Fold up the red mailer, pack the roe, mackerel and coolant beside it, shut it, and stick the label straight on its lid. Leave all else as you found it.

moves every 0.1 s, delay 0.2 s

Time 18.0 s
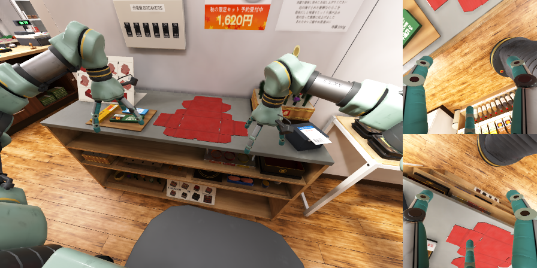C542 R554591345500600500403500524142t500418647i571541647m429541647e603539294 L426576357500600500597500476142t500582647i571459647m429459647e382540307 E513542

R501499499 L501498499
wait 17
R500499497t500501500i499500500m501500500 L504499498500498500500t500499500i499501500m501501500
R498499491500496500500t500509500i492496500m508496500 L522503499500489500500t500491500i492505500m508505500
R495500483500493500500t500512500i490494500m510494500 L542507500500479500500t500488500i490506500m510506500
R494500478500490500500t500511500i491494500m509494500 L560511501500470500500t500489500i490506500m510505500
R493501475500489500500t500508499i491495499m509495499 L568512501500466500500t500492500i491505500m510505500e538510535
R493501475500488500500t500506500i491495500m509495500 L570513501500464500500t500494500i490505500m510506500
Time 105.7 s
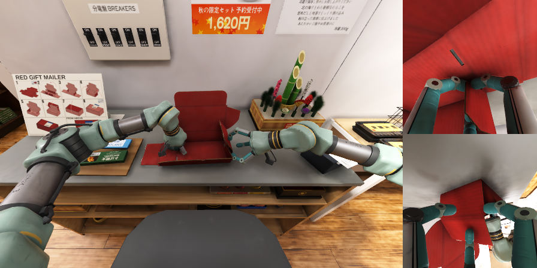C542 R532605348429559539431453445056t500465637i533516637m468517637e628567282 L475623360508597523401509495002t500511631i503494631m492496632e407570315 E500542

R481506502493499493500 L502511496506501500500
R482509504492499490500m500503501 L503511496506501499500
R483513504492500486500 L503511496504501499500
R483517504493500482500
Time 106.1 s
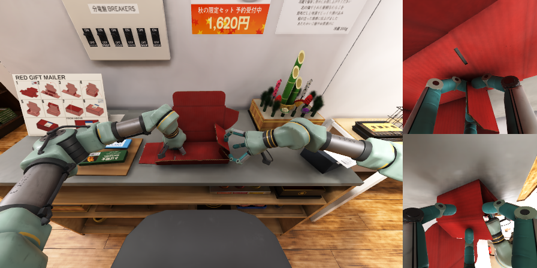C542 R528606347431564534430453446055t500464637i533514636m469517637e626565286 L474623361507595531401509496002t500512631i503495631m492497632e406571315 E500542

R485520504494500479500i493507503m500502501
R488521504495500479500i491510502
R493518504496501484500i491508501
R500510500
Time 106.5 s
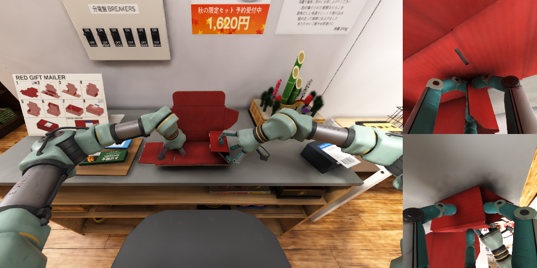C542 R525611347445580525423464447055t500464637i528519638m468520638e617560297 L475623361508594534401510496002t500512631i502495631m491497632e405571314 E500542

R503504499499501496500i500502500m501498500
Ri502501500
R501501499i504500501m501497500 L503511496
Ri505499501
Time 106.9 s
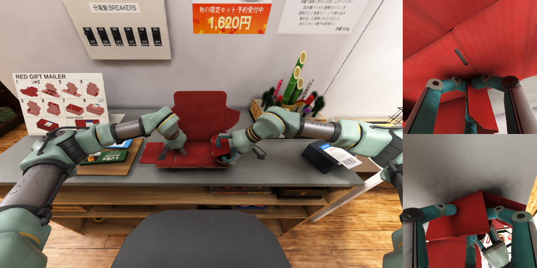C542 R525613347451584524421469448055t500465637i524523638m468520638e615559299 L475623360508594534401510496002t500512631i502494631m491497632e406571314 E500542

Ri505498500m501496499
R501501499500500499500t500501499i504496498m501498500
R501503498497499492500t500505496i501495495m500499500
R500506498494497484500i500495495
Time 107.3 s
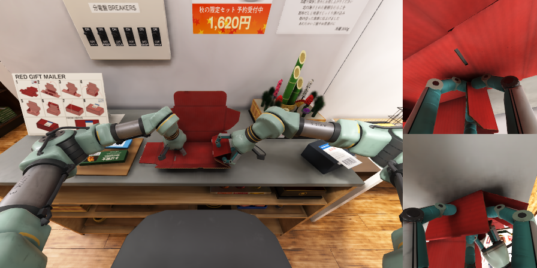C542 R525613347452584524420469448055t500465637i527521637m468518637e615559300 L475623360508594534401510496002t500512631i502494631m491497632e406571314 E500542

R500507497491496477500t500503497i498496497e463471529 Le502508499
R501507497490496473500i497497499
R502506496489497474500i496497500
R503504495489497476500i496497500
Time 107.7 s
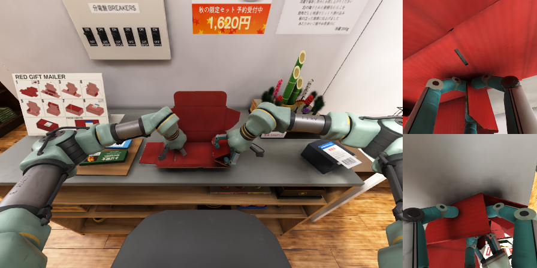C542 R525616346468593516417481447050t500469633i526515633m466519638e607552306 L475623360508594534401510496002t500512631i503494631m491497632e406571314 E500542

R504503495489498481500t500497503i496497500
R505503495489499486500i496497500
R506503495t500497502i496497500
R506504495495500498500i496497500
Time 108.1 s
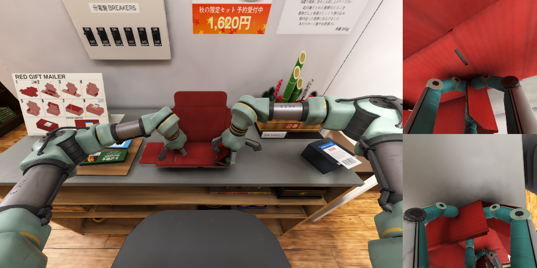C542 R526617345488599505416492446048t500467634i521513633m466519638e598546312 L476623360508594534401510496002t500512631i503494631m491497632e406571314 E500542

R506506494498499502500i496496500
R506507494499500504500i496496500
R506508494499500506500i497496500
R507508495500500506500i498495501
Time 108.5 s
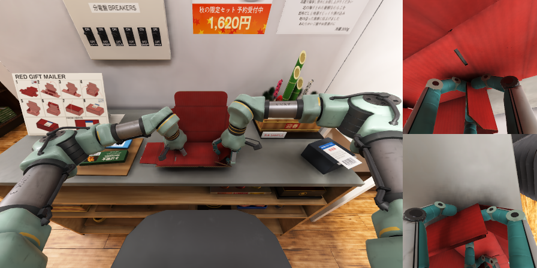C542 R528618343491600500416492446046t500466635i515512632m466520638e595545313 L476623360509594534401510496002t500511631i502494631m491496632e406571314 E500542

R507509494500500506500i499495501
R507509494500500505500i499495501
R506508494500500504500i500494501
R505506496500500504500i501494502
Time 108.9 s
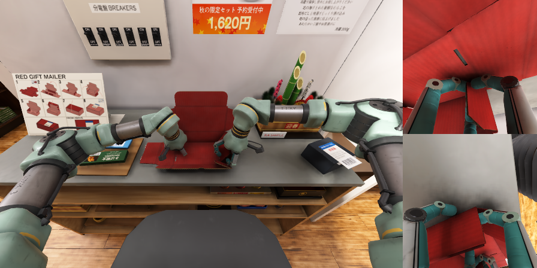C542 R529620342484599500417487446042t500465635i507510631m466519638e600548311 L476623360509594534401510496002t500511631i502494631m491496632e406572314 E500542

Ri501494503
Ri502494503
Ri501493502
Rt500503498i504495501m504498499
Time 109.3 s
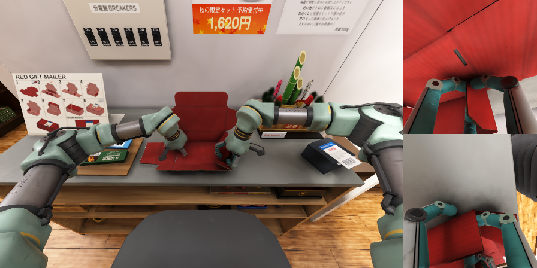C542 R529620341481598499417484446040t500465635i502509631m465519638e602550310 L476623360509594534401511496002t500511631i502494631m491496632e406572314 E500542

Rt500506497i501493499m509496498
Rt500509496i498491496m513493496
Rt500509496i495489494m516491494
Ri496490494m514492495
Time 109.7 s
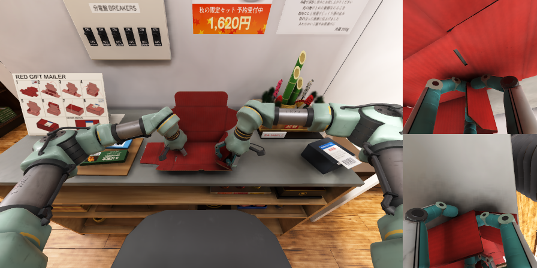C542 R529621341481598499417484446032t500471633i501508630m469518637e602550310 L476623360509594534401511496002t500511631i502493631m491496632e406572314 E500542

Rt500508496i492489490m518490491
R504502499t500509495i490489487m521488488
Rt500507496i491490489m520488488
R504501498499500498500t500512495i489490493m523486480
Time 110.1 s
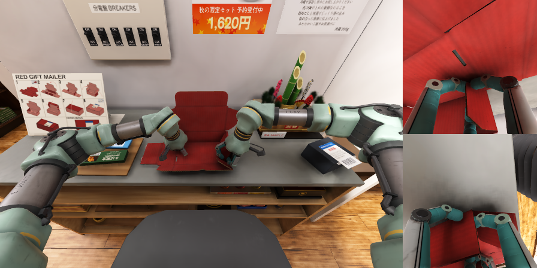C542 R529621341481598500418484446019t500479629i496501625m476514635e602550310 L476623360509594533401511496003t500510631i502492631m491495632e407572314 E500542

R504501498499500497500t500513496i492492498
R504502498499500495500t500513495m523485480
R503502498500500496500t500514494i496492495m519485484
Rt500513493i496492494m519485485
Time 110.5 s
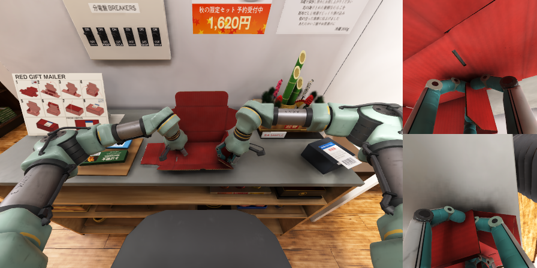C542 R529621341484599500417486446019t500483629i487498623m481514632e601549310 L476623360509594533401511496003t500510631i502492631m491495632e406572314 E500542

Ri496492493
hold
R502502498499500500500
Rt500513491i496491493m518484485
hold
